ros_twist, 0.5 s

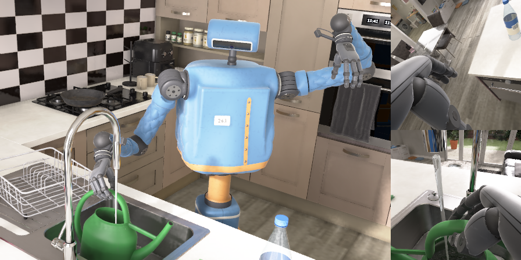R 359 -507 148, 43 43 -79, 76 -65 7, 7, tips 13 36 122, 25 66 125, 6 52 124, -13 52 119. L 339 320 565, 0 0 -100, -100 0 0, 96, tips 17 13 122, 29 -106 123, 6 -107 125, -18 -107 121. Camera 1851 -603 935, -91 23 -34, 22 97 7

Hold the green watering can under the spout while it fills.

right_twist: {linear: {x: 0.000, y: 0.000, z: 0.000}, angular: {x: 0.00, y: 0.00, z: 0.00}}
right_gripper: {position: 0.000}
right_thumb: {thumb_x: 0.000, thumb_y: 0.000, thumb_z: 0.000}
right_index: {index_x: 0.000, index_y: 0.000, index_z: 0.000}
right_middle: {middle_x: 0.000, middle_y: 0.000, middle_z: 0.000}
right_ring: {ring_x: 0.000, ring_y: 0.000, ring_z: 0.000}
left_twist: {linear: {x: 0.000, y: 0.000, z: 0.000}, angular: {x: 0.00, y: 0.00, z: 0.00}}
left_gripper: {position: 0.096}
left_thumb: {thumb_x: 0.000, thumb_y: 0.000, thumb_z: 0.000}
left_index: {index_x: 0.000, index_y: 0.000, index_z: 0.000}
left_middle: {middle_x: 0.000, middle_y: 0.000, middle_z: 0.000}
left_ring: {ring_x: 0.000, ring_y: 0.000, ring_z: 0.000}
